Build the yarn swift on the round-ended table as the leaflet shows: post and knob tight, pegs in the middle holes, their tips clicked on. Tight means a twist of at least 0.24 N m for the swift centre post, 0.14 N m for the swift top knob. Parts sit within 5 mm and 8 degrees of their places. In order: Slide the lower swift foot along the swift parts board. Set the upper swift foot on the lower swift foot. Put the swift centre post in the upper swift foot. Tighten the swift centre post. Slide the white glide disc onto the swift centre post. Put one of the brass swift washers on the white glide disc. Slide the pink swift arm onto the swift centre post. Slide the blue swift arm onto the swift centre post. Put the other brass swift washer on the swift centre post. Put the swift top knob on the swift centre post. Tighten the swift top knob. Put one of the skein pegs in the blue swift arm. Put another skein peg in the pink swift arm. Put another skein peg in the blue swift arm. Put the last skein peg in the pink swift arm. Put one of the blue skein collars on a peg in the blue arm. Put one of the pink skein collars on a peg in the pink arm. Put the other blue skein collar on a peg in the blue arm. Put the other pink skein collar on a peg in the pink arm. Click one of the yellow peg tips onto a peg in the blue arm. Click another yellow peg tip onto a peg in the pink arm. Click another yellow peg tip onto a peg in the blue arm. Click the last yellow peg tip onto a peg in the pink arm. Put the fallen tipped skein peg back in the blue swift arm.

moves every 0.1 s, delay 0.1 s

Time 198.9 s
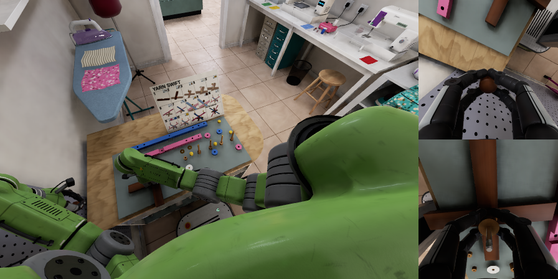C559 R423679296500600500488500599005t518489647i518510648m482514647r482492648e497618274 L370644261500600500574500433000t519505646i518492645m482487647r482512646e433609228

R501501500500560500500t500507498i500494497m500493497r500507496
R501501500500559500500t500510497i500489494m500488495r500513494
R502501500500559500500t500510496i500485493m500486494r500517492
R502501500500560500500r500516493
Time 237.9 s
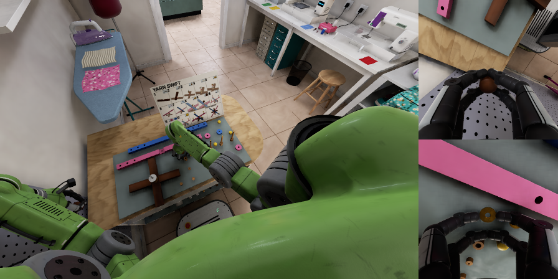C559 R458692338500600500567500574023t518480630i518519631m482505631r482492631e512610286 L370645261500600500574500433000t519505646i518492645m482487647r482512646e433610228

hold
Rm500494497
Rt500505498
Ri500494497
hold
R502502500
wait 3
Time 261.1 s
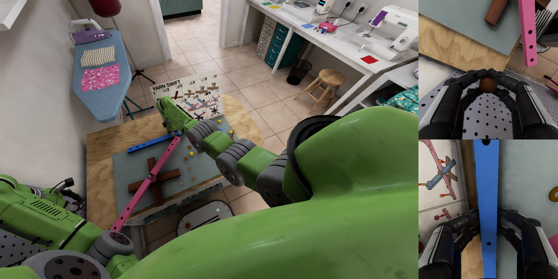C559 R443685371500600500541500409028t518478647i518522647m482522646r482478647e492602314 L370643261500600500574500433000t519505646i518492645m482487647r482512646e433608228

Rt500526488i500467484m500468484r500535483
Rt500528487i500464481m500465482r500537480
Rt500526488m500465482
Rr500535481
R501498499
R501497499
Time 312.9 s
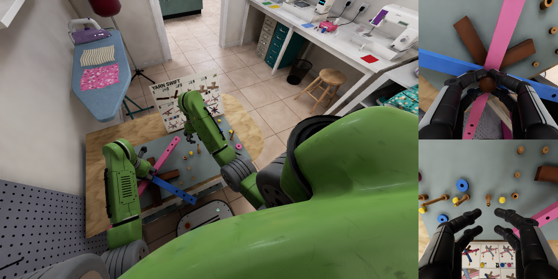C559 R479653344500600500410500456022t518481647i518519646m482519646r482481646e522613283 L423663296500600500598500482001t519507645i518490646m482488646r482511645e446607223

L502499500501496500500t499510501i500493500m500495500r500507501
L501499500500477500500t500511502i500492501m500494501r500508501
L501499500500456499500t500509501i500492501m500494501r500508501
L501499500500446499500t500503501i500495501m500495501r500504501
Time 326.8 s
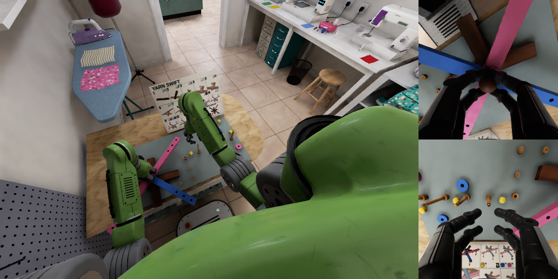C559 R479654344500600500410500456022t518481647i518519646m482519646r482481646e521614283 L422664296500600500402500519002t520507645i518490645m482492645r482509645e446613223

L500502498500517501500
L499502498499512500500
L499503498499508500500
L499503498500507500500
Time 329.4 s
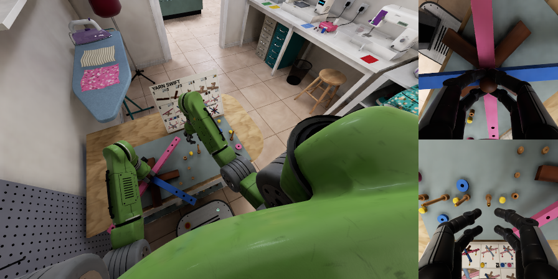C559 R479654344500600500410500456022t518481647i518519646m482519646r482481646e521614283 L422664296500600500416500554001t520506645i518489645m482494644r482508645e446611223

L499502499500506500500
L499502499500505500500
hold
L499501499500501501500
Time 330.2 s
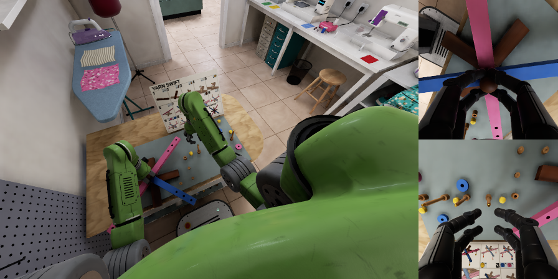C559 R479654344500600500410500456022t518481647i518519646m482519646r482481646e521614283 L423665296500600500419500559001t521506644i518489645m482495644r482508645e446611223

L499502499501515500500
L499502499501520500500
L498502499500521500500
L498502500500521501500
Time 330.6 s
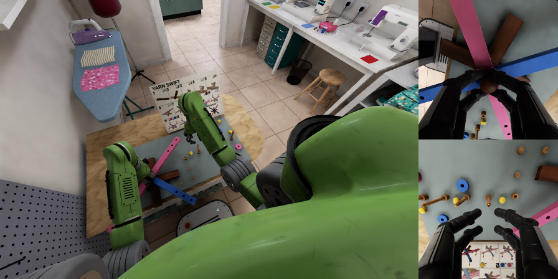C559 R479654344500600500410500456022t518481647i518519646m482519646r482481646e521614284 L423665296501600500435500576000t521504644i518489645m482496644r482507644e446610223

L498502500500521501500
L500500499500497500500
hold
hold
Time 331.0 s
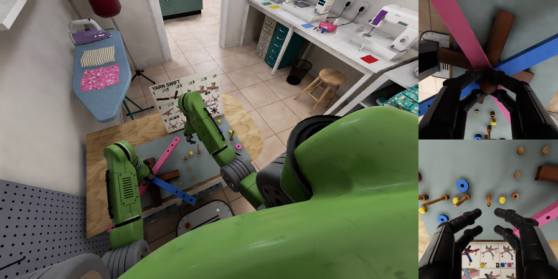C559 R479654344500600500410500456022t518481647i518519646m482519646r482481646e522614283 L423665296501600500439500579000t522504644i518490645m482497643r482506644e446610223

hold
hold
hold
L499500500500503500500
L499501500500505500500
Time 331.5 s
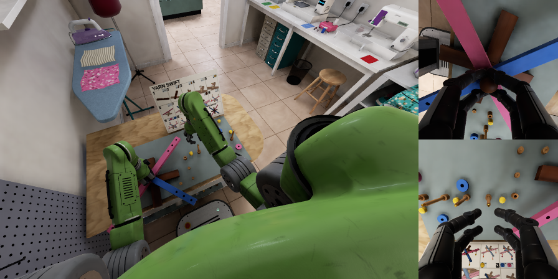C559 R479654344500600500410500456022t518481647i518519646m482519646r482481646e522614283 L423665296501600500441501581000t522503643i518489645m482497643r482507644e446610223

L500501499500504500500
L500501499
hold
hold
L500498499500497500500
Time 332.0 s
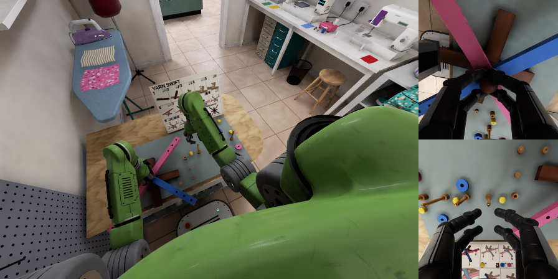C559 R479654344500600500410500456022t518481647i518519646m482519646r482481646e522614283 L423665296501600500444501583000t522503643i518489645m482497643r482507644e446610223

L500497500500494501500
Re500499500 L498496503500493501500e499506504
Re500498500 L497496506501492500500e498508507
L497497507501492500500
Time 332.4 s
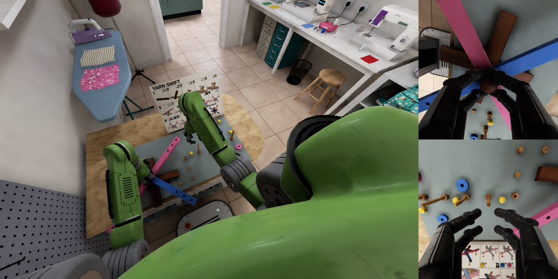C559 R479653344500600500410500456022t518481647i518519646m482519646r482481646e522613283 L422664296501600500437500578000t522503643i518489645m482497643r482507644e446611224

L498497505500493500500
L500498503
L500500501
hold
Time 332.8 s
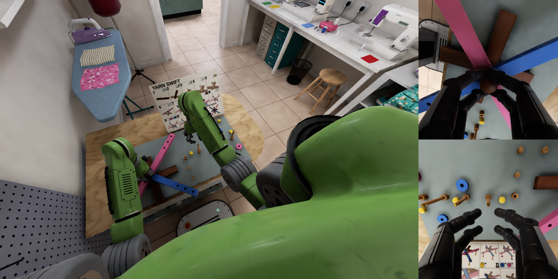C559 R479653344500600500410500456022t518481647i518519646m482519646r482481646e522612283 L422664298501600500431501573000t522503643i518489645m482497643r482507644e445612226

hold
hold
R502504495 Lt498493497i500518492m500512494r500486493
R504509491 L501500499t498496499i500514495m500507497r500490496
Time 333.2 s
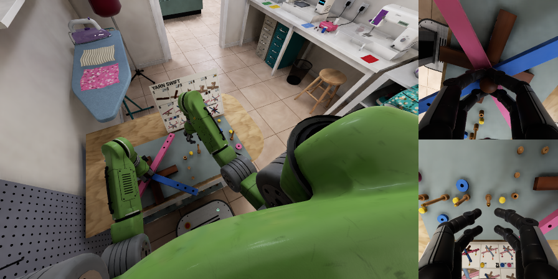C559 R480653343500600500410500456022t518481647i518519646m482519646r482481646e522613283 L422664299501600500431501573000t522503643i518489645m482497643r482507644e445612226

R505510489500499500500 Lt498503501i500506499m500498501r500498500
R504508491 Lt497507503i500500501m500492503r500504502
R503505494 Lt497508503i500499501m500491503r500505502
Lt497508502m500490503
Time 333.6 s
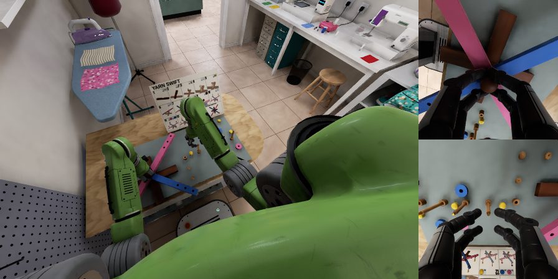C559 R481657340500600501411500455022t518481647i518519646m482519646r482481646e524615280 L422664299501600500431500572002t521506645i518488647m482496644r482510646e445612226

L500501499500500500500t497509503m500489504r500504502
R501500499 Lt496509503m500488504r500502501
Lt496507502i500502499m500488503
L501500499t497502500i500503499m500495501
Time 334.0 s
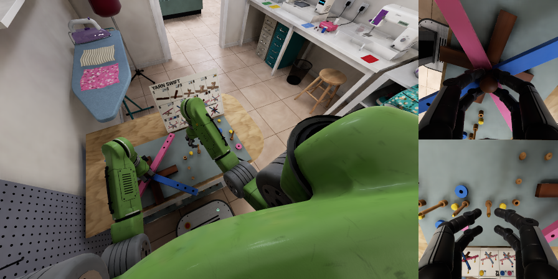C559 R481657340500600500410500455022t518481647i518519646m482519646r482481646e524616279 L421664298501600500431500572013t518515648i518486647m482485648r482513647e445612226

Lt498500500i500503499m500502499r500499499
Lt500497499i500504498m500505498r500496498
R500497500 L501501500t501492497i500508497m500510496r500491496
R500492500e499494501 Lt502489496i500513495m500513495r500486495e500504500
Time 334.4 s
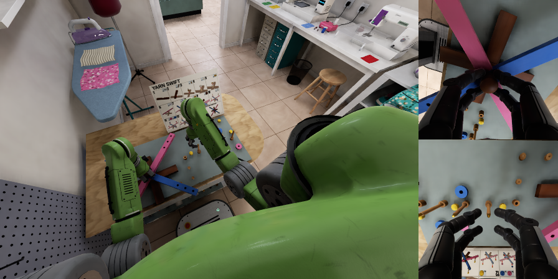C559 R481657340500600500410500455022t518481647i518519646m482519646r482481646e524615279 L422664299501600500431500572012t517515647i518487647m482489646r482512646e445612226

R500488499e499491501 Lt501488495i500515494m500512495r500486494e500504500
R501491499e500493501 Lt500490496m500509496r500489496e500501500
R501494499e500496501 Li500513495r500490496e500499499
Re500498501 Le501499499
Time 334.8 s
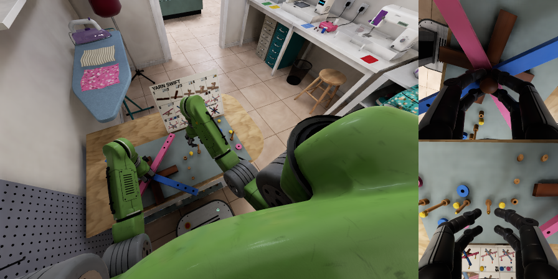C559 R481654340500600500410500455022t518481647i518519646m482519646r482481646e524614279 L422665299501600500431500573008t519512646i518489646m482491645r482509646e445613226

R500498499e500498501 Le501499499
R500498500e500498501 Le501499499
Re500498501 Lt499492497i500512495m500507497r500491496e500499499
R501498499e500498501 Le500499500
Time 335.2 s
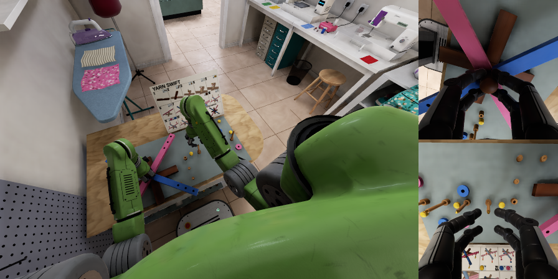C559 R481654340500600500410500455022t518481647i518519646m482519646r482481646e524613279 L422666299501600500431500573008t519512646i518489646m482491645r482509646e445613226

R501498499e500496500
R501495499
Lr501492497
hold
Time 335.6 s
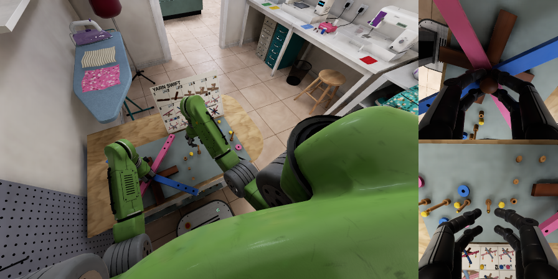C559 R481654340500600500410500455022t518481647i518519646m482519646r482481646e524613279 L422667299501600500431500573008t519513646i518489646m482491645r482509646e445614226

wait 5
Li501512495m501506497r501492497
Li501512495m501506498r501492497
Li501512495m501507498r501492497
Li501512495m501507497r501492497
Lt499493497i501512495m501506497r501493497
Lt499494498i501510496m502505498r501494498
Li501509496m502504498r501495498
Lt499495498i502509496m502504498r502495498
Li502508497m502503499r502496499
R500500500 Li502508497m502503499r502496499
R497504506 Li502508497m502503499r502496499
R495509511 Li502508497m502503499r502495499
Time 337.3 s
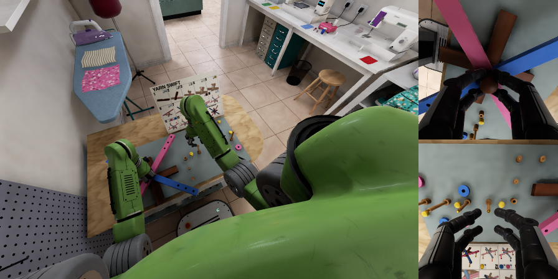C559 R481655341500600500411500455022t518481647i518519646m482519646r482481646e524613280 L422667299501600500431500573009t518513647i518488646m482491645r482510646e445614226

R495512510 Li502508497m502503499r502495498
R498513505 Li502508497m502503499r502496498
R500509501 Li502508496m502503498r502496498
R501504500 Li502509496m502503498r502496498
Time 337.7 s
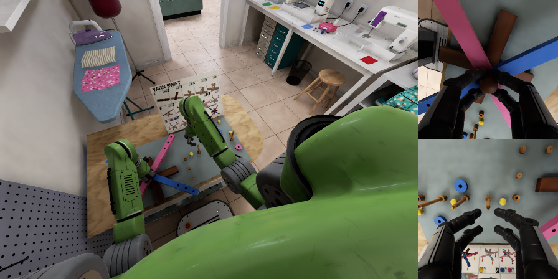C559 R480660343500600500410500456022t518481647i518519646m482519646r482481646e522616282 L422667299501600500431500572009t518513647i518488646m482491645r482510646e445614226

Li502509496m502504498r502495498
Lt499493497i502512495m502506498r502493498
Lt499492497i502513494m502508497r502492497
Li502514494m502508497r502492497
R500501499 Li502512495m502507497r502492497
R500509499 Li502512495m502506497r502493497
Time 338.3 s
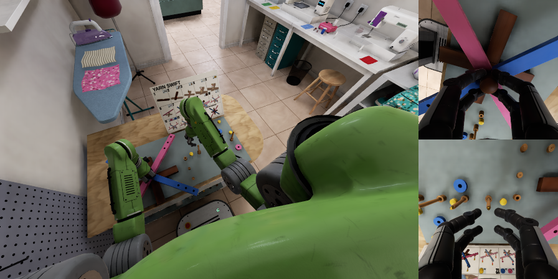C559 R479660344500600500410500455022t518481647i518519646m482519646r482481646e523616282 L422667299501600500431500573008t518513646i518489646m482491645r482509646e445614226

R499518499 Lt499493497i502511495m502506497r502493497
R499520499 Li502511496m502506498r502493498
R500516499 Li502511496m503506498r502493498
R501509499 Li502512495m503507497r502493497
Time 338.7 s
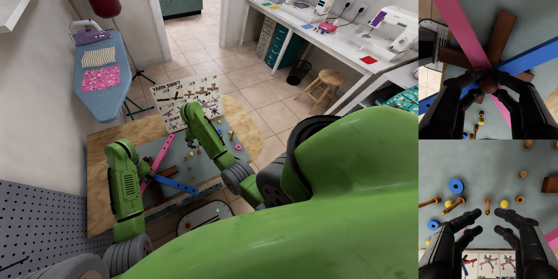C559 R479668343500600500411500455022t518481647i518519646m482519646r482481646e523620282 L422667299501600500431500573008t518513646i518489646m482491645r482509646e445614226

R501504499 Li502512495m503507497r503493497
Li503511495m503506497r503494497
Li503511496m503506498r503494498
Li503511496m503506498r503494498
Li503512495m503506497r503493497
Rt500503500i500498500m500498500r500502500 Li503512495m503506497r503493497
Rt500505500i500496500m500495500r500504500 Li503511495m503506497r503493497
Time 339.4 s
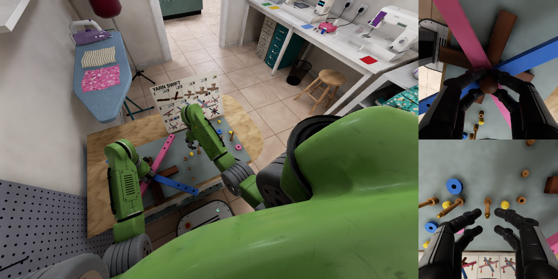C559 R479669343500600500410500455021t518482647i518519646m482518646r482481646e523620281 L422667299501600500431500573008t518513646i518489646m482491645r482509646e445614226

Rt500505500r500504500 Li503511496m503506498r503494498
Rt500505500i500496500m500495500r500504500 Li503512495m503506497r503493497
Rt500505500i500496500m500495500r500504500 Li503512495m503507497r503493497
Rt500505500i500496500m500495500r500504500 Li503512495m503507497r503493497
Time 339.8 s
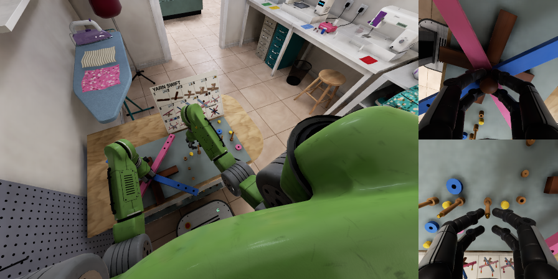C559 R479669343500600500410500455009t518488647i518514646m482512647r482486646e523620281 L422667299501600500431500573008t518513646i518489646m482491645r482509646e445614226

Rt500505500i500496500m500495500r500505500 Li503512495m503506497r503493497
Rt500501500i500501500m500495500r500505500 Li503512495m503507497r503493498
Rm500495500r500505500 Li503512495m503507497r503493498
Rm500496500r500505500 Li503512494m503507497r503493497
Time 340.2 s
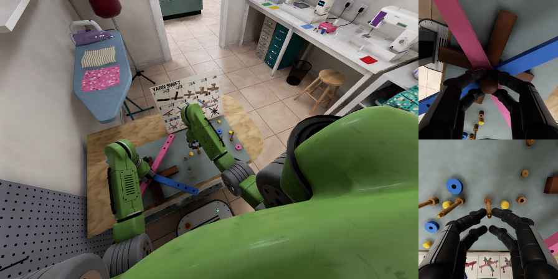C559 R479669343500600500410500455008t518490647i518514647m482507647r482492647e523620281 L422667299501600500431500573008t518513646i518489646m482491645r482509646e445614226

Rt500503499i500496499m500498499r500502499 Li503512495m503507497r503493497
Rt500508497i500490497m500492496r500508496 Li503512495m503506497r503493497
Rt500512495i500484494m500486493r500513493 Li503512495m503507497r503493497
Rt500512494i500483492m500484491r500515492 Li503512495m503507497r503493497
Rt500512494i500483492 Lt499492497i503512495m503507497r503493497
Rr500515493 Li503512495m503507497r503493497
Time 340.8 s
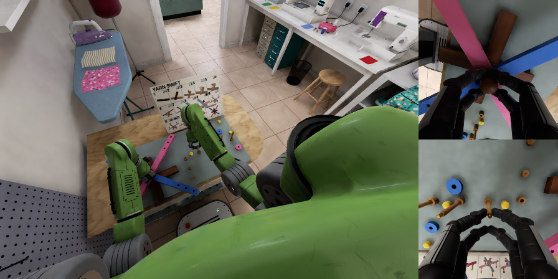C559 R479669343500600500410500455004t518493646i518513646m482504646r482494646e523620281 L422667299501600500431500573008t518513646i518489646m482491645r482509646e445614226

R501495500499501500500m500485493 Li503512495m503507497r503493497
R501492500 Li503512495m503507497r503493497
R500493500500500500500 Li503512495m503507497r503493497
R500496499 Li503512495m503507497r503493498
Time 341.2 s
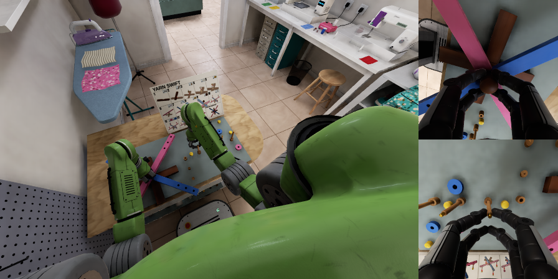C559 R479667344500600499410500456004t518493646i518513646m482505646r482494646e523619282 L422667299501600500431500573008t518513646i518489646m482491645r482509646e445614226

Li503512495m503507497r503493498
Li503512495m503507497r503493497
Li503512495m503507497r503493497
Lt499493497i503512495m503507497r503493497
Li503512495m503507497r503493497
R501496499e500496500 Li503512495m503507497r503493497e500498500
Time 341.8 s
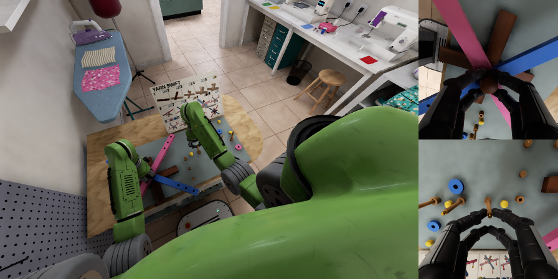C559 R479666343500600500410500456004t518493646i518513646m482504646r482494646e523619282 L422667299501600500431500573008t518513646i518489646m482491645r482509646e445614226

R501491499e500491500 Li503512495m503507497r503493497e500496500
R500487499e500487500 Lt499492497i503513495m504507497r503493497e500493500
R500486499e500486500 Li503513494m504507497r503492497e500492500
R501487500e500487500 Li503513494m504507497r503492497e500492500
